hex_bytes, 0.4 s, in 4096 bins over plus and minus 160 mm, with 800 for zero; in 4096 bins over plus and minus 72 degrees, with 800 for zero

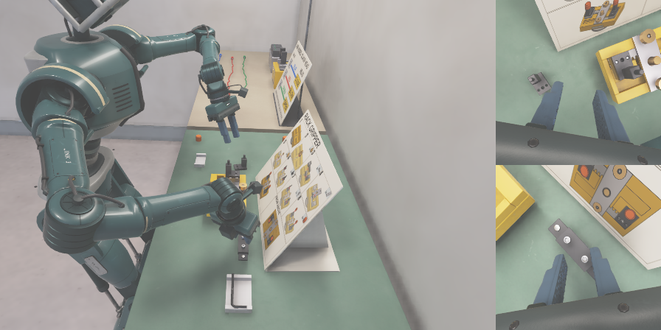R 15 654 704, 21 90 38, 86 1 -51, 30. L -28 541 1046, 31 93 -19, -55 1 -84, 38. Base. Camera 705, 2 53 85, 100 -5 0

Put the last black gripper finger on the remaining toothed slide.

800800800800800800BAA71D59187873181A9A7A74800800800
